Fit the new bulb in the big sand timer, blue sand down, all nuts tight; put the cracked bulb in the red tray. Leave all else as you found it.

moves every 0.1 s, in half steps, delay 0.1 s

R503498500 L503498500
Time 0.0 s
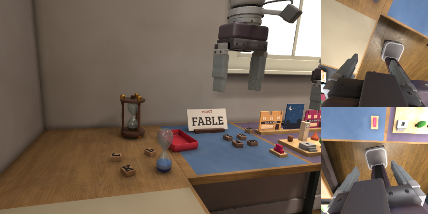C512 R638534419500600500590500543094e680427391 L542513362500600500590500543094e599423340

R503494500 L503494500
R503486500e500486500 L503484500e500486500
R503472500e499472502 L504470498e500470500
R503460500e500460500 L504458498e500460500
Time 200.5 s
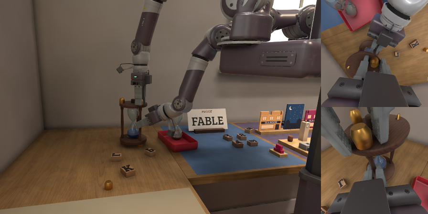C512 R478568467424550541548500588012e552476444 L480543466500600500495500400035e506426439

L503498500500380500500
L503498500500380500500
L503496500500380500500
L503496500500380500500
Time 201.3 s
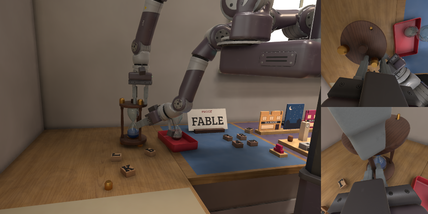C512 R478568467424550541547500588012e552476444 L480543466500600500598500517035e506426439

L503498500500380500500
L503498500498382499500
L503498500501382498500
L503498500500380500500
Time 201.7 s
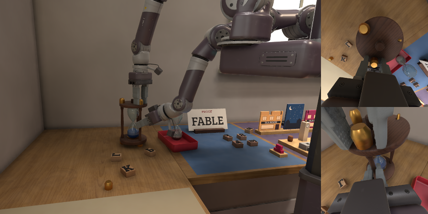C512 R478568467424550541547500588012e552476444 L480543466500600500549500587035e506426439

L503498500500378500500
L503498500500380500500
L503498500500382500500
L503496500500380500500
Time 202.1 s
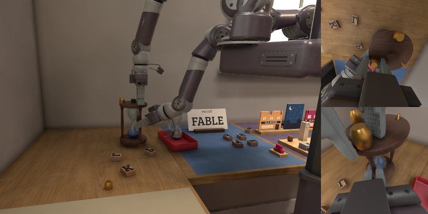C512 R478568467424550541548500588012e552476444 L480543466500600500462500592035e506426439

L503496500500380500500
L503498500500382500500
L502498501502380501500
L502498501502380501500
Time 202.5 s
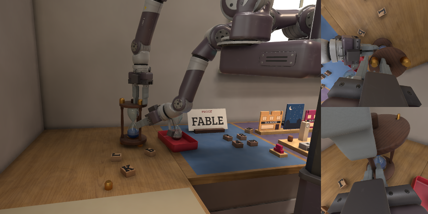C512 R478568467424550541547500588012e552476444 L480543466500600500404500528035e506426439

L503498500500380500500
L503498500500386500500
L503498500500416500500
L503498500500450500487
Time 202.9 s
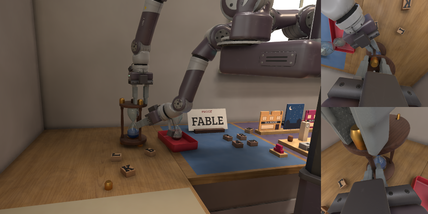C512 R478568467424550541548500588012e552476444 L480543466500600500413500451035e506426439

L503498500500478500500
L502498501500494500500
L502498501500500500497e496494505
Le496494505
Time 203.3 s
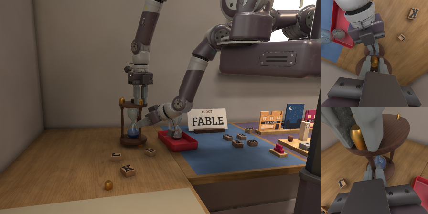C512 R478568467424550541547500588012e552476444 L480543466500600500418500442024e506426439

hold
hold
hold
L503498500500550500500
L503498500500600500500
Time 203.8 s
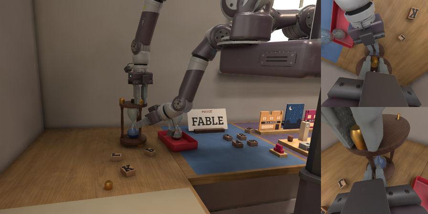C512 R478568467424550541548500588012e552476444 L480543466500600500416500446024e506426440

L503498500500618500500
L502498501502620501500
L502498501502618501500
L502498501499620502500
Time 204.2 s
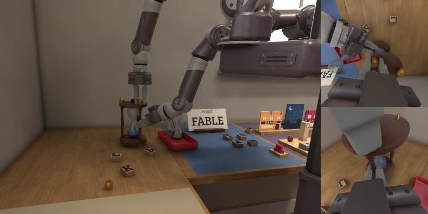C512 R478568467424550541548500588012e552476444 L480543466500600500404500530024e506426439

L503498500499622502500
L503498500502620501500
L503498500502620501500
L503498500500618500500
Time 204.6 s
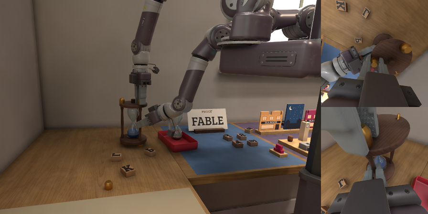C512 R478568467424550541548500588012e552476444 L480543466500600500464500593024e506426439

L503498500500620500500
L503498500502620501500
L503498500502622501500
L503498500499620502500
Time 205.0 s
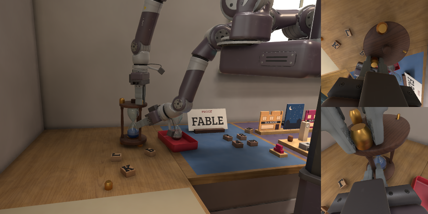C512 R478568467424550541548500588012e552476444 L480543466500600500550500586024e506426439

L503498500499620502500
L503498500500620500500
L503498500500618500500
L503498500502620501500
